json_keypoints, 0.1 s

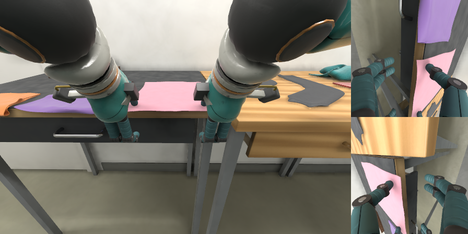R 474 -73 785, 65 3 -76, -76 -1 -65, 66, tips 0 -43 146, 12 39 146, -12 39 146. L 475 103 785, 66 0 -76, 76 1 66, 65, tips 0 43 145, 12 -40 146, -12 -39 146. Base. Head 0 29. Camera 188 0 944, 88 0 -48, 0 -100 0
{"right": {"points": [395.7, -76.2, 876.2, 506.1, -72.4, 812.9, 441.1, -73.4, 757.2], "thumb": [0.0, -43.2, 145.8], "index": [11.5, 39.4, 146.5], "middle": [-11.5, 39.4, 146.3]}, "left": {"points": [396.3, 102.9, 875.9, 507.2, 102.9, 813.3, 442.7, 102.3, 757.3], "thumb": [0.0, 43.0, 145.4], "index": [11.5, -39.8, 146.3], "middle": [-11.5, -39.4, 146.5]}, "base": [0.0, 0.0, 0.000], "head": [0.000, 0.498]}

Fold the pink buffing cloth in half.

{"right": {"points": [389.0, -76.5, 872.5, 492.5, -72.9, 802.4, 437.8, -74.0, 757.4], "thumb": [0.0, -27.2, 144.0], "index": [11.5, 39.8, 146.5], "middle": [-11.5, 39.8, 146.3]}, "left": {"points": [389.2, 103.7, 873.1, 493.0, 103.7, 803.4, 439.5, 103.5, 758.7], "thumb": [0.0, 26.9, 143.4], "index": [11.5, -40.2, 146.3], "middle": [-11.5, -39.6, 146.4]}, "base": [0.2, 0.0, 0.000], "head": [-0.002, 0.498]}
